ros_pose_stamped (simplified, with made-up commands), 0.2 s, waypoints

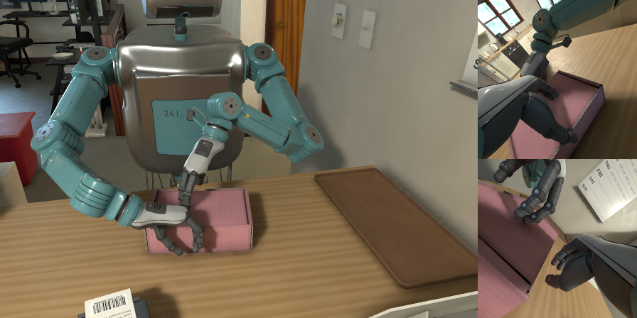R 617 -23 51, 8 35 -93, 3 94 35, 21, tips 15 28 124, 21 65 126, 4 65 125. L 460 0 92, -10 -14 -98, -89 45 2, 82, tips 15 1 124, 21 -94 125, 4 -99 125. Base. Camera 1239 -19 593, -87 15 -47, 16 99 1
right_pose: {position: {x: 0.6171, y: -0.0228, z: 0.0511}, orientation: {x: 0.021, y: 0.983, z: 0.178, w: 0.039}}
right_gripper: {position: 0.0215}
right_thumb: {thumb_x: 0.0154, thumb_y: 0.0284, thumb_z: 0.1242}
right_index: {index_x: 0.0214, index_y: 0.0648, index_z: 0.1255}
right_middle: {middle_x: 0.0041, middle_y: 0.0650, middle_z: 0.1248}
left_pose: {position: {x: 0.4603, y: 0.0005, z: 0.0917}, orientation: {x: 0.524, y: -0.847, z: 0.036, w: 0.081}}
left_gripper: {position: 0.0822}
left_thumb: {thumb_x: 0.0151, thumb_y: 0.0008, thumb_z: 0.1244}
left_index: {index_x: 0.0215, index_y: -0.0943, index_z: 0.1251}
left_middle: {middle_x: 0.0044, middle_y: -0.0986, middle_z: 0.1250}
base: {forward: 0.0000, left: 0.0000, turn_left: 0.000}

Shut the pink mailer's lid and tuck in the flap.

right_pose: {position: {x: 0.6155, y: -0.0337, z: 0.0799}, orientation: {x: 0.032, y: 0.986, z: 0.161, w: 0.026}}
right_gripper: {position: 0.0378}
right_thumb: {thumb_x: 0.0154, thumb_y: 0.0184, thumb_z: 0.1242}
right_index: {index_x: 0.0214, index_y: 0.0758, index_z: 0.1255}
right_middle: {middle_x: 0.0041, middle_y: 0.0760, middle_z: 0.1248}
left_pose: {position: {x: 0.4588, y: 0.0014, z: 0.1147}, orientation: {x: 0.524, y: -0.847, z: 0.028, w: 0.087}}
left_gripper: {position: 0.0661}
left_thumb: {thumb_x: 0.0151, thumb_y: -0.0092, thumb_z: 0.1244}
left_index: {index_x: 0.0215, index_y: -0.0833, index_z: 0.1251}
left_middle: {middle_x: 0.0044, middle_y: -0.0886, middle_z: 0.1250}
